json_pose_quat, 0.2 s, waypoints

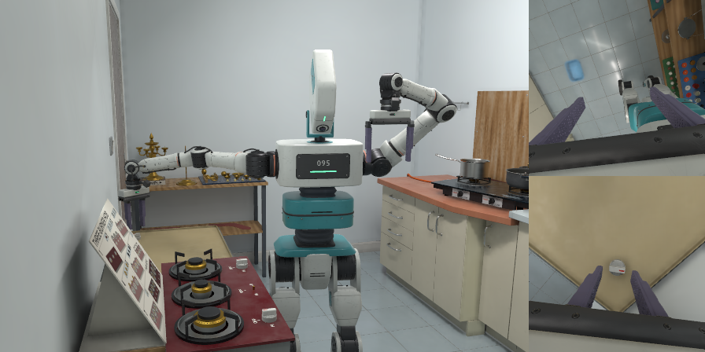R -163 -769 70, 1 1 -100, 71 -71 0, 56. L 286 200 416, 0 1 -100, 0 -100 -1, 128. Base. Camera 1840 -333 638, -98 6 -18, 7 100 -1
{"right": {"position": [-0.163, -0.769, 0.070], "rotation": [0.002, -0.924, -0.382, -0.004], "gripper": 0.056}, "left": {"position": [0.286, 0.200, 0.416], "rotation": [0.003, -1.000, -0.001, -0.001], "gripper": 0.128}, "base": [0.000, 0.000, 0.000]}

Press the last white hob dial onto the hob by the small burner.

{"right": {"position": [-0.164, -0.771, 0.070], "rotation": [0.000, -0.925, -0.379, 0.000]}}
